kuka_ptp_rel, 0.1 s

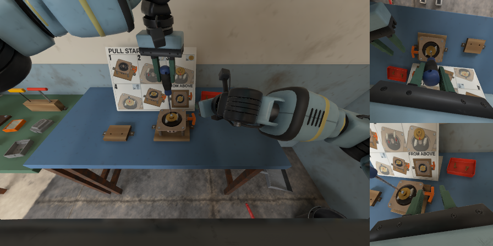R joints 105 37 -78 122 -145 75 65, 563 -72 156, 74 28 -62, 35 -94 0, 40. L joints 138 13 -91 70 106 -99 50, 570 60 263, 0 0 -100, 13 99 0, 33. Torso joints 375. Base. Head 0 50. Camera 203 0 473, 64 0 -76, 0 -100 0

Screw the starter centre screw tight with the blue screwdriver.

L: PTP_REL {A1 0.42, A2 -0.19, A3 -0.63, A4 -0.06, A5 0.54, A6 0.30, A7 12.12}
L: GRIP(23.9)
